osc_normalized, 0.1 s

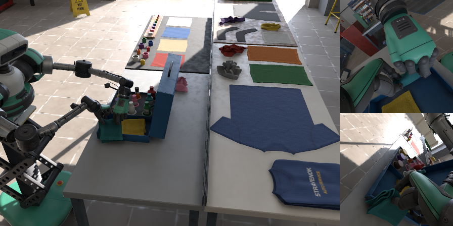R 509 72 918, 17 3 -99, -3 100 3, 5, tips 13 31 125, 22 51 125, 8 51 127, -10 43 56, -22 42 51. L 586 76 918, -12 -3 -99, -3 100 -3, 5, tips 17 -32 125, 24 -51 126, 5 -52 125, -10 -43 56, -22 -42 51. Base. Camera 1120 -1282 2002, -14 80 -58, 98 17 0

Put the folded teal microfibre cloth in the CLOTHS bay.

[-0.003, 0.034, -0.022, 0.000, 0.000, 0.000, 1.00, 0.000, 0.000, 0.000, 0.000, 0.000, 0.000, 0.000, 0.000, 0.000, 0.000, 0.000, 0.000, 0.000, 0.000, 0.000, -0.002, 0.032, -0.024, 0.000, 0.000, 0.000, 1.00, 0.000, 0.000, 0.000, 0.000, 0.000, 0.000, 0.000, 0.000, 0.000, 0.000, 0.000, 0.000, 0.000, 0.000, 0.000, 0.000, 0.000, 0.000]
